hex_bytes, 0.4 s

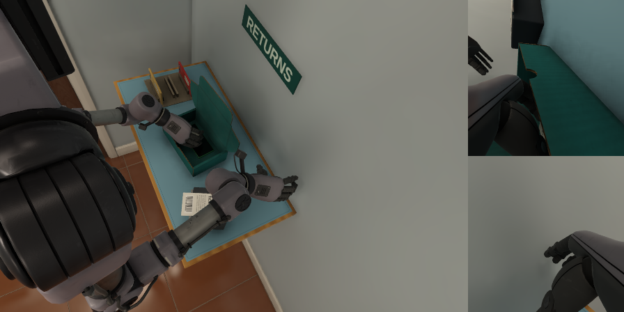R 240 737 371, 42 64 64, 89 -15 -43, 96, tips 15 -12 123, 26 105 124, 5 106 125, -16 106 122, -40 102 103. L -32 880 581, 57 71 42, -60 0 80, 42, tips 15 -19 124, 23 -75 126, 5 -76 126, -13 -68 122, -33 -69 109. Base. Camera 912, 12 86 50, 99 -14 0

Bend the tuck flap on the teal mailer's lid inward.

8008008008008008000008008008008008008008008008008008008008008008008008008008008008006767FF8388018007C98008007D28007ED76C8017E476C802800800800
